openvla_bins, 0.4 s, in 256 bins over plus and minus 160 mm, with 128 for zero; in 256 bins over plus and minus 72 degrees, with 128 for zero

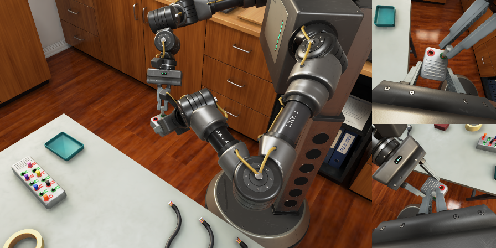R -77 -56 1040, -8 100 5, -99 -9 6, 10. L -67 6 1046, -42 20 88, 78 -41 47, 58. Camera 864, 3 -73 -68

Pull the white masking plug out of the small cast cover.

128 134 134 128 128 128 0 128 128 128 128 128 128 112
